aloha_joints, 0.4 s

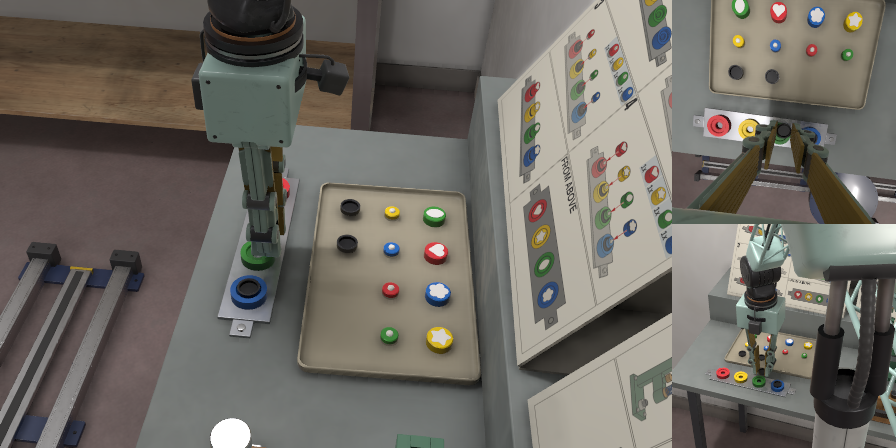R joints -41 48 100 -1 31 42, 638 524 64, 1 0 -100, 0 -100 0, 25. Torso joints 146. Camera 756 -47 635, -5 72 -70, 99 10 3
[-0.716, 0.835, 1.747, -0.021, 0.550, 0.733, 0.14, 0.146]

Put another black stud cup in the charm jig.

[-0.729, 0.837, 1.760, 0.001, 0.544, 0.726, 0.00, 0.146]
